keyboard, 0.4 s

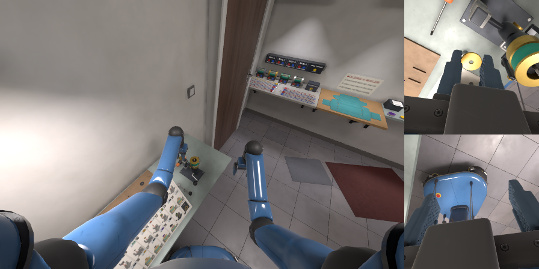R 235 729 391, 0 100 0, 100 0 -2, 94. L -138 753 514, 0 100 0, 97 0 -24, 27. Base. Camera 962, 0 73 69, 100 0 0

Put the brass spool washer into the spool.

L> d57 r22 s11 e3 x7
